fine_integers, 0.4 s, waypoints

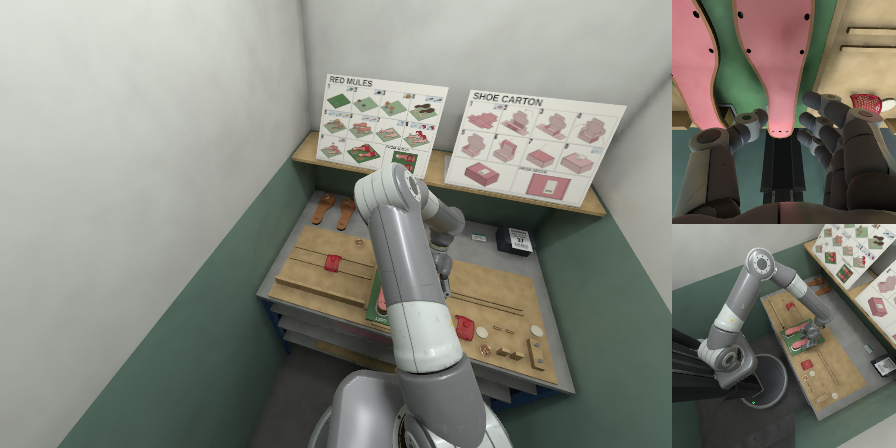R 490 -76 889, -38 4 -92, -17 -98 3, 42, tips 0 -34 176, 30 32 178, 0 31 178, -30 32 178. Base. Camera 19 169 1709, 67 10 -73, 15 -99 0
49025,-7557,88925,-30673,2801,6100,4208,0,-3416,17573,3034,3174,17821,0,3122,17777,-3034,3161,17781,0,0,0

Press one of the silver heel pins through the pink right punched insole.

48992,-7562,89820,-30663,2802,6172,4202,0,-3383,17573,3034,3140,17815,0,3136,17770,-3034,3123,17771,-2,0,-2
